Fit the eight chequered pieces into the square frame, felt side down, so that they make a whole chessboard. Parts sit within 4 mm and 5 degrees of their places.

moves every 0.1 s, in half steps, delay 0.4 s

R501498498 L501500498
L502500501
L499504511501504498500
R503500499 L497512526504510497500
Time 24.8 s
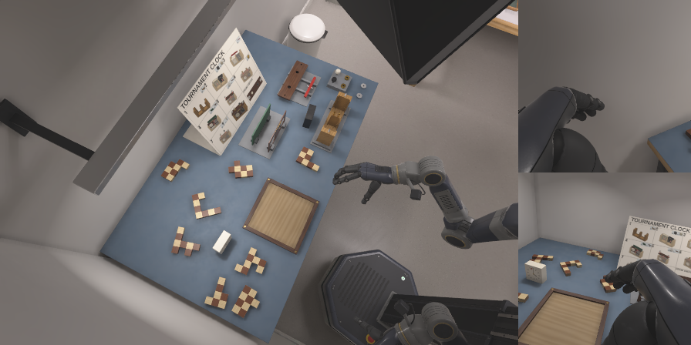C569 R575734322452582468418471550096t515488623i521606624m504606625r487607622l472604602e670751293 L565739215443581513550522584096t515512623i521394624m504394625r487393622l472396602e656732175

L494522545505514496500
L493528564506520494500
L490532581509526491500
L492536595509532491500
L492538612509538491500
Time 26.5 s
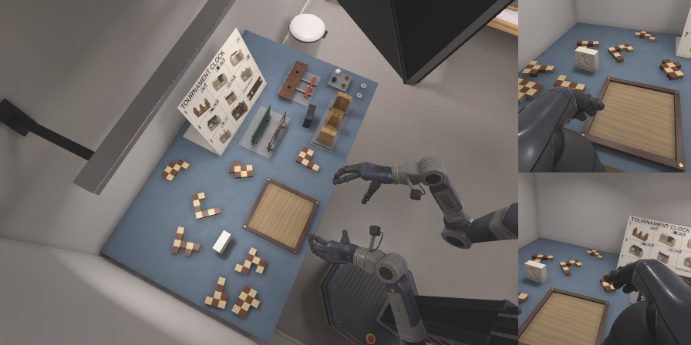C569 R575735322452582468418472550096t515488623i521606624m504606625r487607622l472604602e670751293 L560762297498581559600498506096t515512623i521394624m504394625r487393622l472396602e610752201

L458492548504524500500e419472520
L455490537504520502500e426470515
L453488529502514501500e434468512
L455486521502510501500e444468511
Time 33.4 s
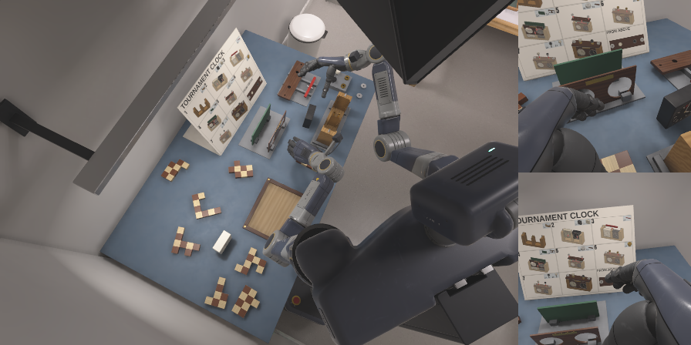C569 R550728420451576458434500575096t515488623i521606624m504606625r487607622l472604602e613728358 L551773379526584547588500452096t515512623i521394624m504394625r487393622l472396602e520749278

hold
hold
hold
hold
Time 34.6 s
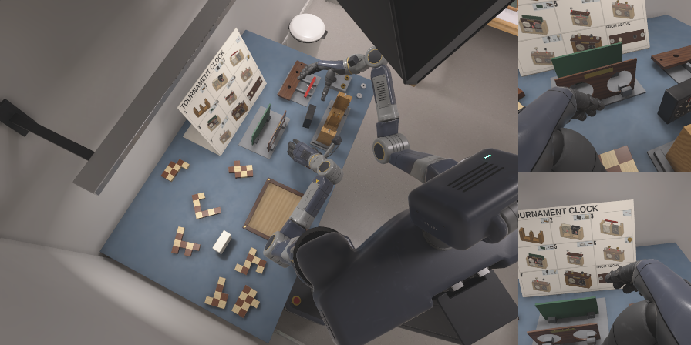C569 R550735420451576457434500575096t515488623i521606624m504606625r487607622l472604602e613735359 L551780380526584547588500452096t515512623i521394624m504394625r487393622l472396602e520756278

hold
hold
hold
Lm500501500
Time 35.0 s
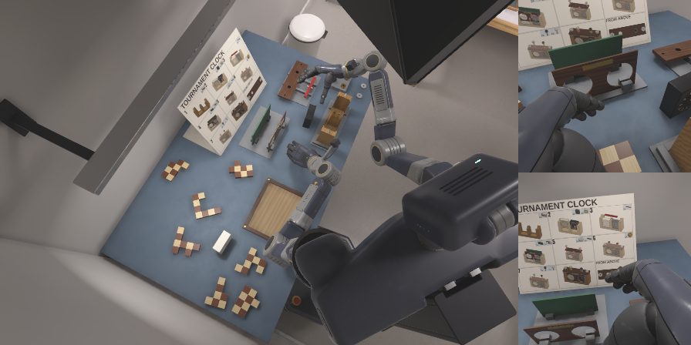C569 R550737420451576458434500575096t515488623i521606624m504606625r487607622l472604602e613738359 L551782380526584547588500452096t515512623i521394624m504394625r487393622l472396602e520759278

Li498500500m500515500r500508501l500501501
Li496500500m500547485r500538496l502520507
Li495500500m501555465r502563471l505552498
Lm502541453r502553450l507562471
Li498500500m502517465r502526452l505541452
Lr501504473
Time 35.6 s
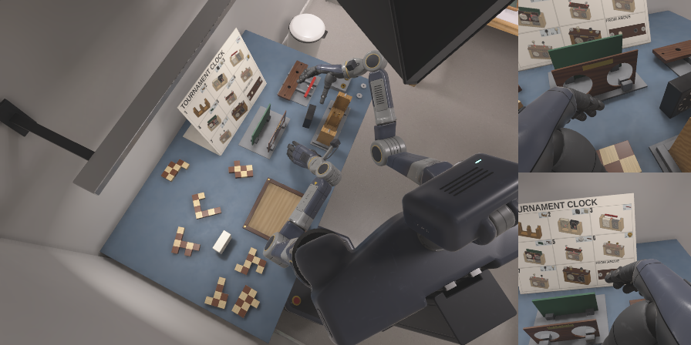C569 R550737420451576458434500575096t515488623i521606624m504606625r487607622l472604602e613738359 L551782380526584547588500452096t515512623i521394624m504398625r488395622l472396602e520759278

Lm501501495l500500483
hold
L501500498t500492501i500508501m500500499r500500499l501499498
L502500496t500488501i500511501
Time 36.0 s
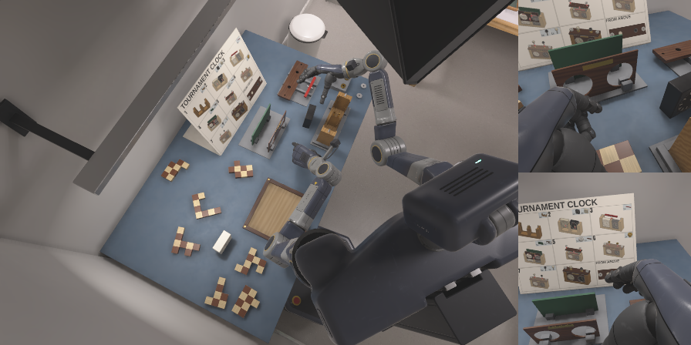C569 R550737420451576458434500575096t515488623i521606624m504606625r487607622l472604602e613738359 L551782380526584547588500452072t515512623i516395624m506456577r489460571l479463569e520759278

L502512496t500487501i500513501
L502532496t500487500i500512500
L500538496t500491501i500511501m500500499r500500499l500500499
L499528497t500497500i500503500m500501500
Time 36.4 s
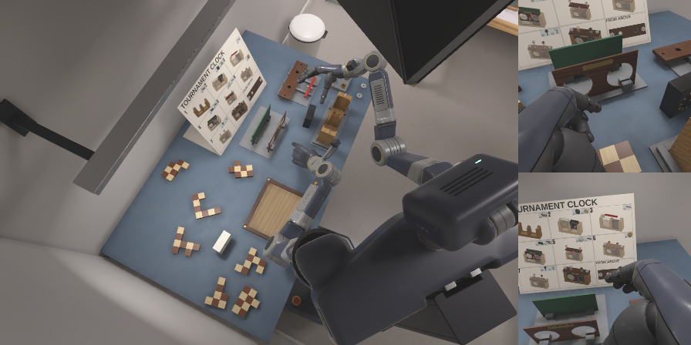C569 R550737420451576458434500575096t515488623i521606624m504606625r487607622l472604602e613738359 L551782380526584547588500452069t515510624i515397624m507456575r490460567l479462561e520759278

L499518497t500492500i500508500
L501510498t501481498i501518498m500500497r500500497l500500498
L501504498t500498500i500503500m500499500r500500501l500500501
Lt499506500i499492500l500500501
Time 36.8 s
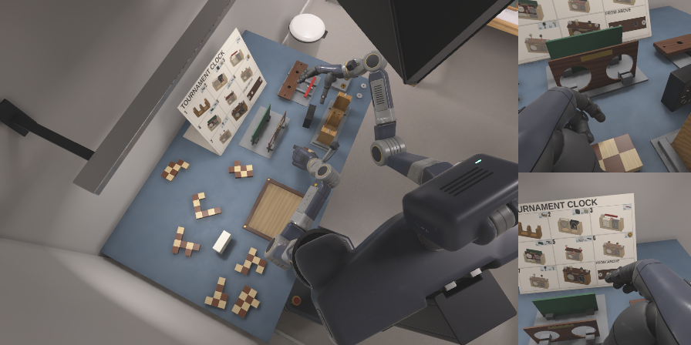C569 R550737420451576458434500575096t515488623i521606624m504606625r487607622l472604602e613738359 L551788379526584547588500452044t515494625i516414625m506456574r490460566l479461560e521759276

Lt499511500m500500502r500500502
hold
hold
hold
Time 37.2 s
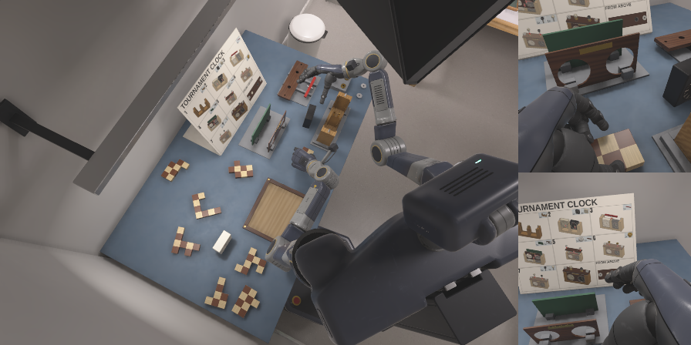C569 R550737420451576458434500575096t515488623i521606624m504606625r487607622l472604602e613738359 L551791379526584547588500452029t516484624i516424625m506456573r490460565l479461559e521759275

hold
L498498499
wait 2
L499500497
hold
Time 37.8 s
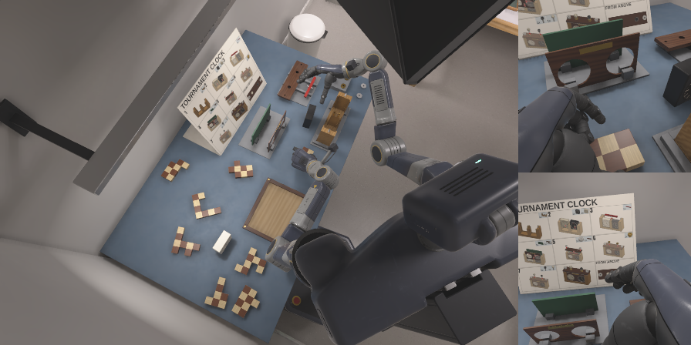C569 R550737420451576458434500575096t515488623i521606624m504606625r487607622l472604602e613738359 L551791379526584547588500452042t515492624i515415625m506456574r490460566l478461560e522759275

hold
L502508496
L504520497
L504526497
L501524498
L499516497
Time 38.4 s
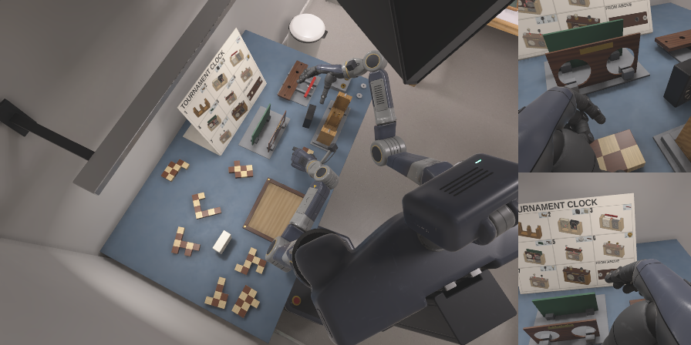C569 R550737420451576458434500575096t515488623i521606624m504606625r487607622l472604602e613738359 L551791379526584547588500452042t515492624i515415625m506456574r490460566l478461560e522760274

L499506497
hold
hold
Lt500494500i500505500
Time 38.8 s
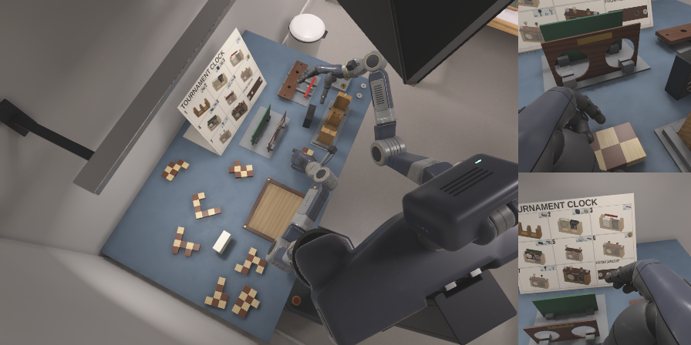C569 R550737420451576458434500575096t515488623i521606624m504606625r487607622l472604602e613738359 L551796379526584547588500452042t515492624i515415625m506456574r490460566l478461560e522760274

Lt500493500
Li500505500
Lt500496500i500505500
Lt500497500i500505500
Lt500497500i500505500
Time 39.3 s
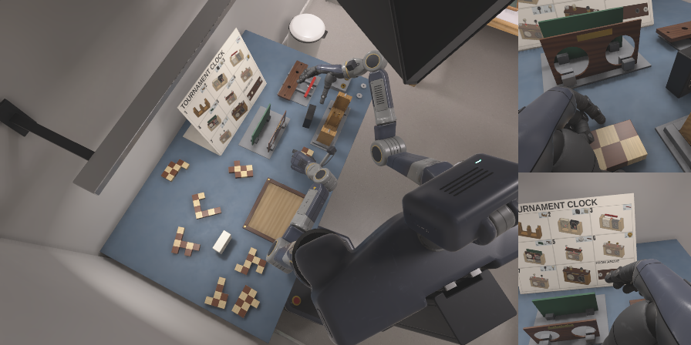C569 R550737420451576458434500575096t515488623i521606624m504606625r487607622l472604602e613738359 L551797379526584547588500452040t515491624i515416625m506456574r490460566l478461560e522760274

Lt500501500i500501500
Lt501493499i501508499m500500499r500500499l500500499
Lt501485498i502515498m500500497r500500497l501500497
Lt501480497i502519496
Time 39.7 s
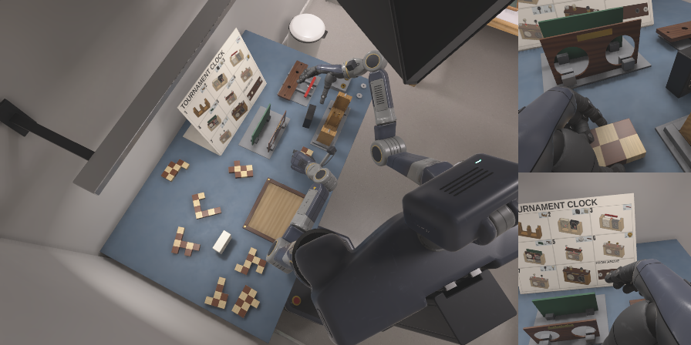C569 R550737420451576458434500575096t515488623i521606624m504606625r487607622l472604602e613738359 L551797379526584547588500452031t515485624i515423625m506456574r490460566l478461560e522760274

L501498498m500500497r500500497
L501490498t502478496i502520495m500500497r500500497l501500498
L499480497m500500497l501500498
L499472497m500500497r500500497l500500498
L501468498m500500497r500500497l500500498
L501474498
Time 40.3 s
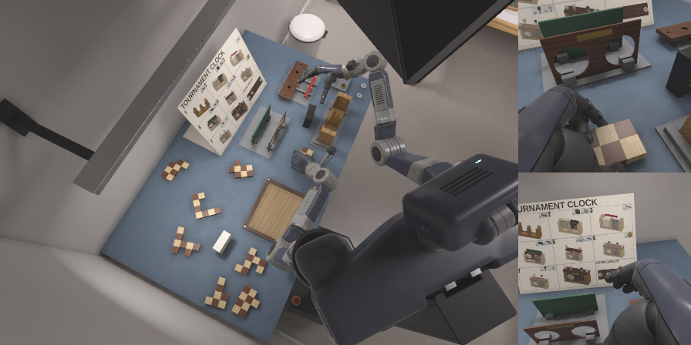C569 R550737420451576458434500575096t515488623i521606624m504606625r487607622l472604602e613738359 L551797379526584547588500452028t515483624i515425625m506456571r490460563l479461557e522760274

L501482498m500500497r500499497l500499498
hold
L498496499
Lm500499498r499499499l500499499
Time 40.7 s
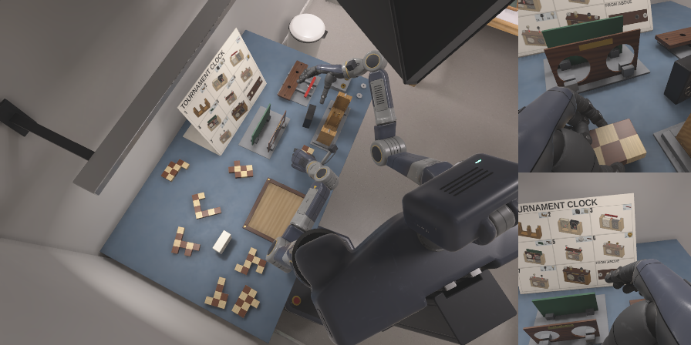C569 R550737420451576458434500575096t515488623i521606624m504606625r487607622l472604602e613738359 L551791379526584547588500452028t515483624i515425625m506456567r490460559l479461554e522760275

L499498497
L501496498500502500500
L501488498500506500500r500498499l500499499
L500480500500512500500
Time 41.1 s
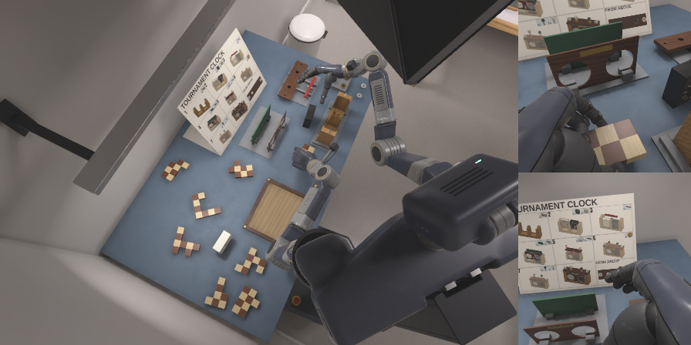C569 R550737420451576458434500575096t515488623i521606624m504606625r487607622l472604602e613738359 L551789379526584547588500452028t515483624i515425625m506456564r490459557l479460552e522760275

L500480500500522500500
L498484499500528500500e496502482
L496486495500532500500
L492490493500536500500
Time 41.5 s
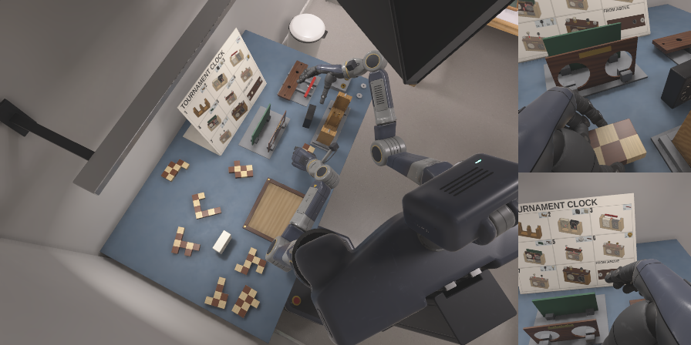C569 R550737420451576458434500575096t515488623i521606624m504606625r487607622l472604602e613738359 L551788379527584546586500449028t515483624i515425625m506455563r490458556l478458551e522760274

L491492491500536500500
L488492489502536501500
L485494485502536501500
L483496482502536501500
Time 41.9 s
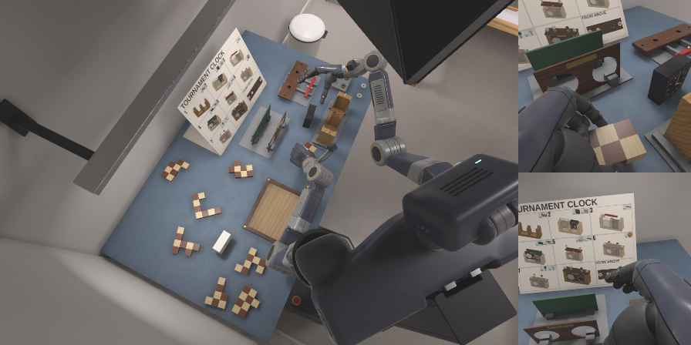C569 R550738420451576458434500575096t515488623i521606624m504606625r487607622l472604602e613738359 L551785379537585538573500431028t515483624i515425625m506455563r490457556l478458551e523760268

L480498478500536500500
L478498474500536500500
L475498471500538500500
L472498467500538500500
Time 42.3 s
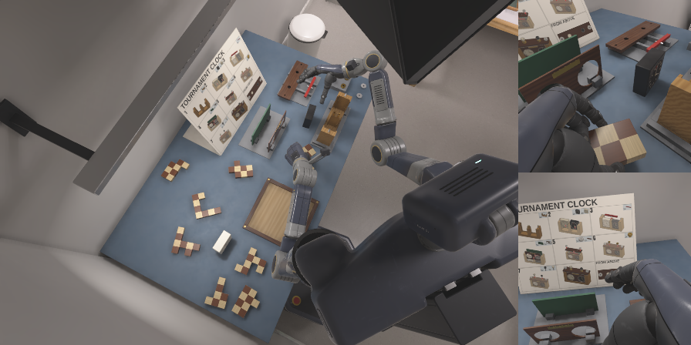C569 R550737420451576458434500575096t515488623i521606624m504606625r487607622l472604602e613738359 L549783376546585528552500414028t515483624i515425625m506455563r490457556l478458551e527761263

L469498465502536501500
L468500462502536501500
L466500459500538500500e462494502
L463500455500538500500e455494503
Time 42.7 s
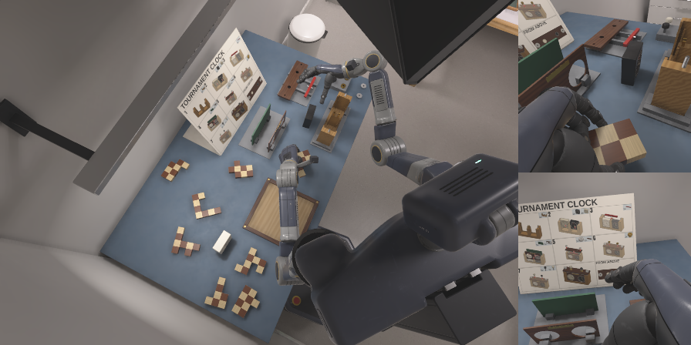C569 R550737420451576458434500575096t515488623i521606624m504606625r487607622l472604602e613738359 L543783370552585514527500404028t515483624i515425625m506455563r490457556l478458551e527761262

L459502450500536500500e459494500
L458504448500536500500
L455506444500536500500
L453508443500536500500
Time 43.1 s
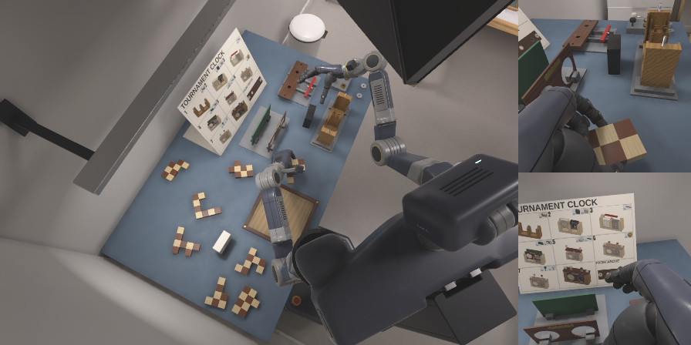C569 R550737420451576458434500575096t515488623i521606624m504606625r487607622l472604602e613738359 L536783362553585500499501400028t515483624i515425625m506455563r490457556l478458551e522760262

L456510447498532499500
L464514453497526501500
L476518469499518502500
L489520483500510500500
